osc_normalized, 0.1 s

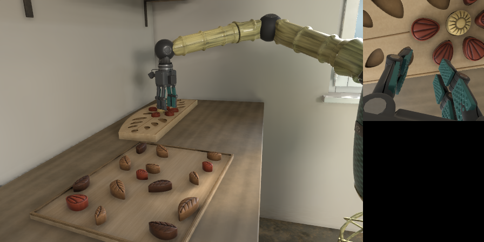R 836 -353 88, 0 0 -100, -48 -88 0, 48. Base. Camera 466 766 362, 25 -92 -29, -97 -26 -2

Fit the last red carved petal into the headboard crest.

[-0.002, 0.148, 0.010, -0.004, 0.001, 0.123, 0.14, 0.000, 0.000, 0.000]
